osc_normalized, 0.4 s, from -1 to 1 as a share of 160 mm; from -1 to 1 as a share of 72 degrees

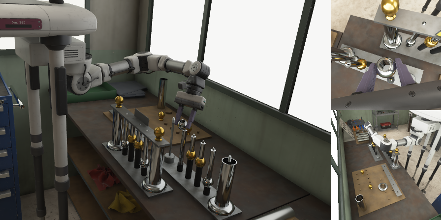R 526 -367 1061, -44 -21 -87, -42 91 0, 41. Base. Camera -270 -1229 1563, 59 72 -36, 79 -60 9

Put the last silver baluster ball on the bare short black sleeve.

[0.097, 0.046, -0.050, 0.000, 0.000, 0.000, 0.44, 0.000, 0.000, 0.000]
